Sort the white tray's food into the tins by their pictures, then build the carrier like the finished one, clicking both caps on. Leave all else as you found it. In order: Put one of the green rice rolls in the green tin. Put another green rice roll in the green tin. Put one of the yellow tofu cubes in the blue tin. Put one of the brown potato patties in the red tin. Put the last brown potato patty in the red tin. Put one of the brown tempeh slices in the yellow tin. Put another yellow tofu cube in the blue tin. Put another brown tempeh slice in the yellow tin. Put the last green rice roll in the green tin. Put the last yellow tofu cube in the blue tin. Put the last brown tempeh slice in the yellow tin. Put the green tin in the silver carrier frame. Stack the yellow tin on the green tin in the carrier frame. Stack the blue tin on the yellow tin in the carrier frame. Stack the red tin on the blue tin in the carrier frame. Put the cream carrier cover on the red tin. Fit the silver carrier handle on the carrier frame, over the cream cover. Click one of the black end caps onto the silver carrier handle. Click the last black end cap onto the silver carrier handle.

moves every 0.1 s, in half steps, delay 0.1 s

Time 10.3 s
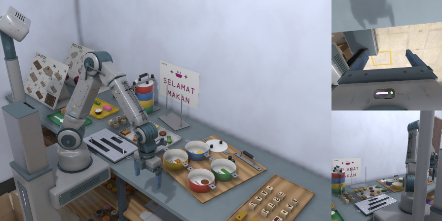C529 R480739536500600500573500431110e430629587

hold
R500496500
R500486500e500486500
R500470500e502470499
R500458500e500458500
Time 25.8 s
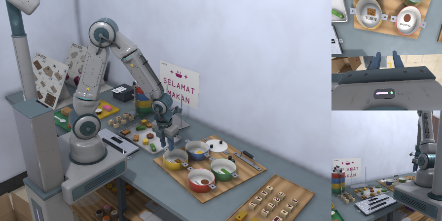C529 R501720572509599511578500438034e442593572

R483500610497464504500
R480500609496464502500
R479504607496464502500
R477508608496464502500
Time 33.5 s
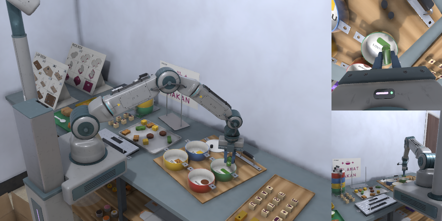C529 R574754589500600500598500479023e500647586

R502552499
R499558498
R500550500
R500536500
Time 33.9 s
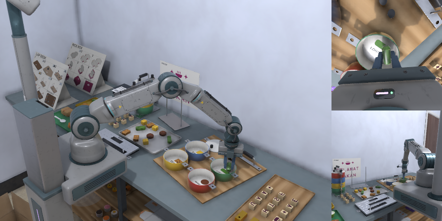C529 R575764589500600500598500479023e503653586

R500520500
hold
hold
hold
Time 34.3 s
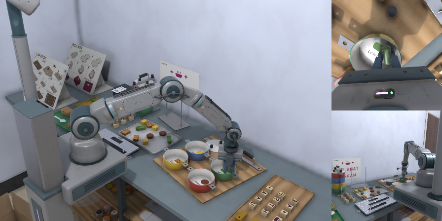C529 R575769589500600500598500479023e504657586

hold
R499500498498500501505
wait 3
R500494500
R501472502
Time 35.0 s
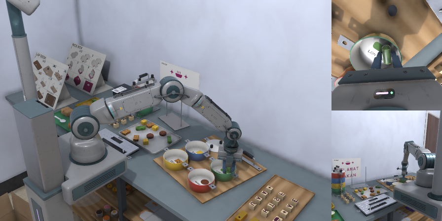C529 R575769588500600499598500479028e504657586

R499446503
R488426512
R474420525
R453438551500496500500e460432532
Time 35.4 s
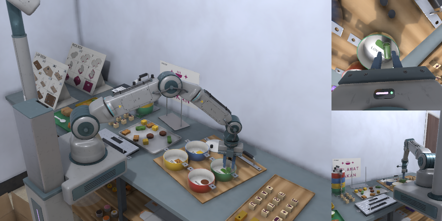C529 R574759589500600500598500479028e502650587

R434464571501492502500e455440545
R424484582501492502500
R424494582500492500500
R421498581500492500500
